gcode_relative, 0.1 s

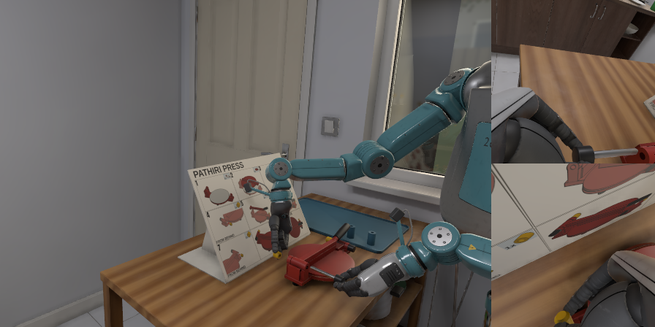R 548 -198 64, 28 80 -52, -44 -38 -81, 4, tips 16 34 124, 16 61 125, 7 45 62. L 441 -40 67, 34 -76 -55, -75 -57 33, 6, tips 15 -32 124, 15 -61 126, 7 -45 63. Base. Camera 784 576 466, -18 -96 -21, -98 17 4

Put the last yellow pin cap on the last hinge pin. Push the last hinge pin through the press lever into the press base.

T1 G91 G1 X0.0 Y0.0 Z0.0 A0.0 B0.0 C0.0 S0.0
T2 G91 G1 X0.0 Y-0.6 Z-0.7 A-0.1 B0.0 C0.2 S0.0
